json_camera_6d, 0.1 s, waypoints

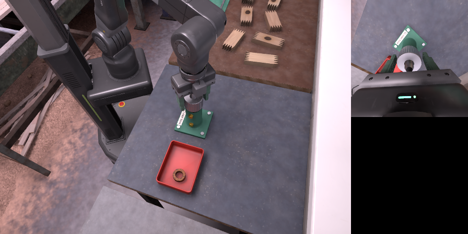R 55 -49 671, 8 52 85, 90 -41 16, 71. Camera 674, -9 -53 -85
{"arm": {"position": [0.055, -0.049, 0.671], "rotation": [-0.430, -0.749, 0.505, 0.899, -0.406, 0.164], "gripper": 0.071}}

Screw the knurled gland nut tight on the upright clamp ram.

{"arm": {"position": [0.055, -0.049, 0.671], "rotation": [-0.781, -0.495, 0.381, 0.619, -0.693, 0.369], "gripper": 0.046}}
